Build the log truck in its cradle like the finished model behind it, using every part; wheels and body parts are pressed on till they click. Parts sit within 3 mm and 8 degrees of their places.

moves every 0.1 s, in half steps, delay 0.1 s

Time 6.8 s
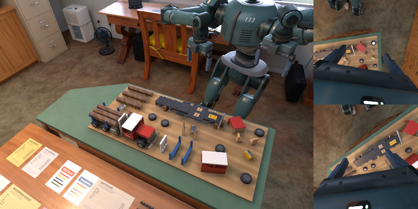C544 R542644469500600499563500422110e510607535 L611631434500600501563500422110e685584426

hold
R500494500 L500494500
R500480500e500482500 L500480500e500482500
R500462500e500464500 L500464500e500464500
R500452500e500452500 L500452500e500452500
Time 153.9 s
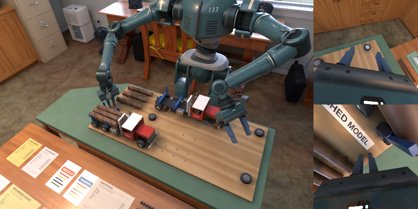C544 R421706467500600499414499449016e434625537 L575669371538566435413500450062e618596422

L508596426497474497500
L497616450495474497500
L491610474495478497500
L488586491497484497500
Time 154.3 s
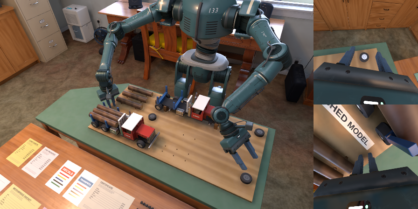C544 R421706467500600499414499449016e434626537 L579686354551564442425500434062e604611421

L488554497498490500500
L490528500
hold
L496506501
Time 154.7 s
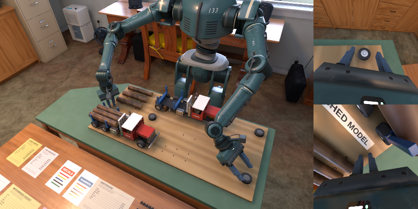C544 R421706467500600499414499449016e434626537 L578698353556562445431500428062e594622424

hold
hold
hold
L499512496
L504522493502500498500
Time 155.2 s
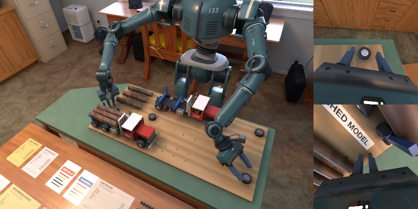C544 R421706467500600499414499449016e434626537 L578699353556562445430500428062e594622424

L506530491
L505530489
L504526491
L501518494
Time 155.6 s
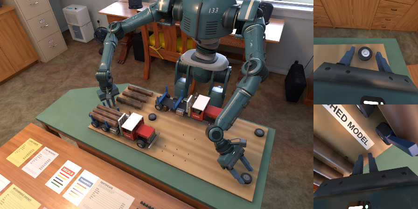C544 R421706467500600499414499449016e434626537 L580704352556562446430501428062e591627426

hold
L498504498
L497502497500500500469
hold
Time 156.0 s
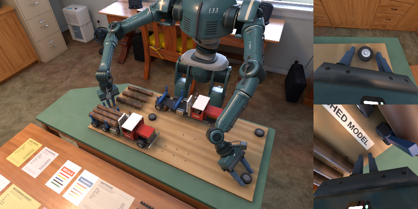C544 R421706467500600499414499449016e434626537 L580706351556562446430501428062e590629426

hold
hold
hold
hold
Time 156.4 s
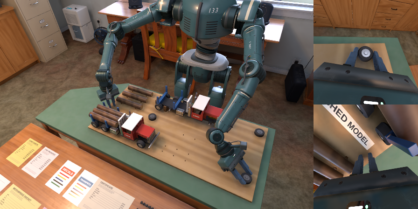C544 R421706467500600499414499449016e434626537 L580706351556562446430500428043e590629426

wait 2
L498484500502502500500
L495470503505506505500
L488468518515516514500
L477478540526528520500e586430480
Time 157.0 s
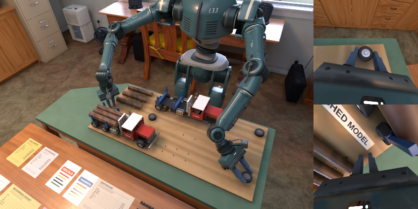C544 R421706467500600499414499449016e434626537 L580703351554564445429500430043e594625425

L470484555535536526500e591436485
L463494566543540528500e585452494
L462502571548544525500
L459502573550546523500
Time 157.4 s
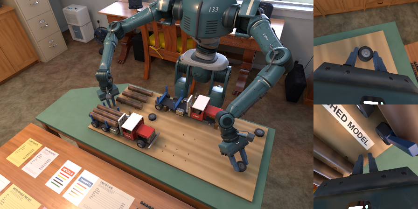C544 R421706467500600499414499449016e434625536 L575699362529583453414500448043e612612421

L459502573553546520500
L457502575554544516500
L457502575555544510500
L459502573556546506500
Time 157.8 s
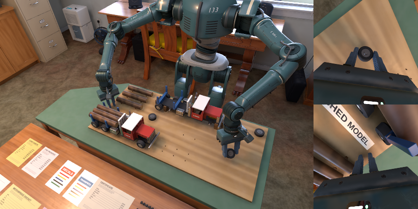C544 R421706467500600499414499449016e434625537 L567698378504598481402500478043e621610423

L457502573555546502500
L459504575554544497500
L459502575555544492500
L459502573554544487500
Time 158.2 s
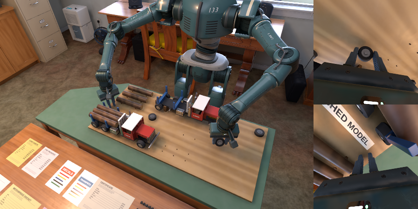C544 R421706467500600499414499449016e434625537 L559698393502598519401500511043e614614422

L459502573550544484500
L462504571547544482500
L475506560536534483500
L493514541519516490500
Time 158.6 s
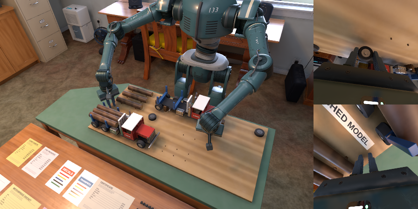C544 R421706467500600499414499449016e434625537 L551698409522584550409499541043e592622424

L505518522
L507514508
L502506502
hold
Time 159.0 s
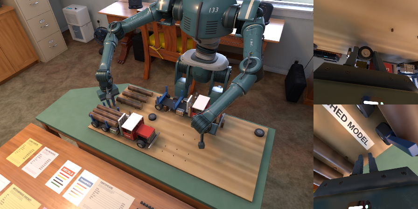C544 R421706467500600499414499449016e434625537 L551701415529579554412499548043e588625426

L496502499
hold
hold
L500500502
L501498504
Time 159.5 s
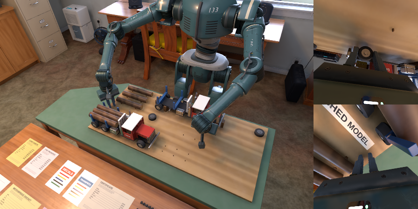C544 R421706467500600499414499449016e434625537 L551701416529579554412500548043e589625426

L503500507
L502502509
L504502511
L506502511
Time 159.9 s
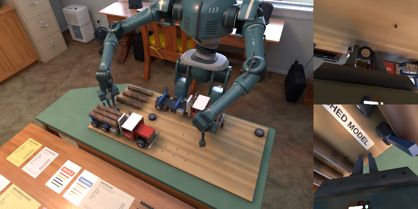C544 R421706467500600499414499449016e434625537 L552701417529579554412500548043e591624425

L502502509
hold
hold
L508502518
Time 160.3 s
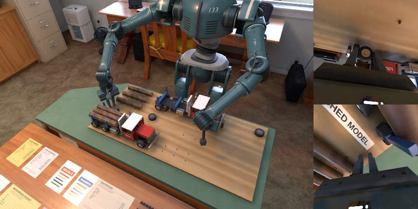C544 R421706467500600499414499449016e434625537 L553701419529579554412500548043e594624424

L517502532
L515502532
hold
hold
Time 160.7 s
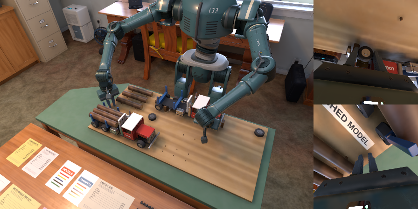C544 R421706467500600499414499449016e433625537 L554700420527581552412499547043e598622423

hold
hold
L503502505
L497502493
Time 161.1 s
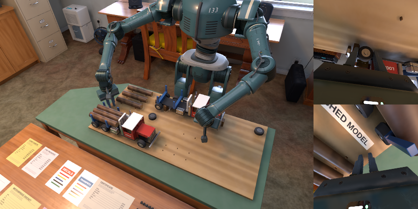C544 R421706467500600499414499449016e434625537 L554701422527581553412499547043e599622423

L496502491
hold
hold
L498502491500502500510
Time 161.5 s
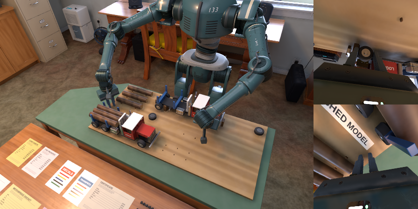C544 R421706467500600499414499449016e434625537 L554701421529579555412499547043e596624424

L498502491500502500507
L497502495
hold
L497500497
